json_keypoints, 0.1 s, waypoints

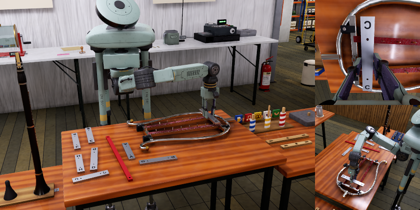R 426 456 74, 0 0 -100, 21 -98 0, 29. Base. Camera 1964 75 719, -93 6 -35, 8 100 -2
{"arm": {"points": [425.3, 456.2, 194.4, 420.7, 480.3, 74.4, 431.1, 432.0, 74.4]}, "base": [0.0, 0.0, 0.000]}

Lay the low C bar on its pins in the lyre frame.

{"arm": {"points": [422.5, 457.6, 181.3, 418.0, 475.8, 61.3, 426.3, 438.7, 61.4]}, "base": [0.7, 0.3, -0.001]}
